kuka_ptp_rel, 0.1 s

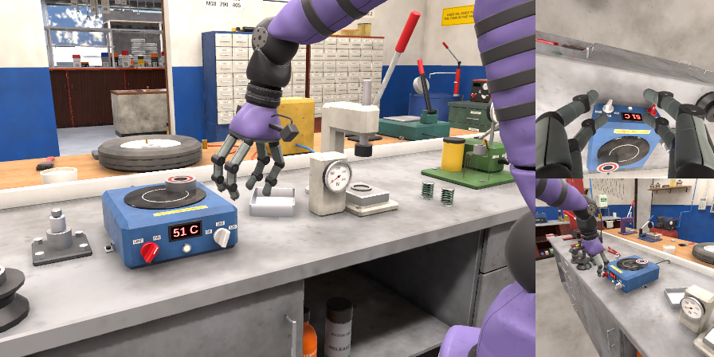R joints 14 11 -10 104 10 54 -88, 506 -153 178, 22 3 -97, 50 86 14, 58, tips 18 -42 147, 18 32 147, -18 32 147, -18 -32 147. Torso joints 473. Camera 259 547 391, 27 -93 -26, -96 -28 0

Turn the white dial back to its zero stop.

PTP_REL {A1 1.39, A2 1.99, A3 -0.26, A4 0.71, A5 2.19, A6 -3.52, A7 -0.45}
GRIP(38.1)
SET_thumb({thumb_x 0.0, thumb_y 5.1, thumb_z 0.0})
SET_index({index_x 0.0, index_y -3.4, index_z 0.1})
SET_middle({middle_x 0.0, middle_y -3.4, middle_z 0.1})
SET_ring({ring_x 0.0, ring_y 3.4, ring_z 0.0})
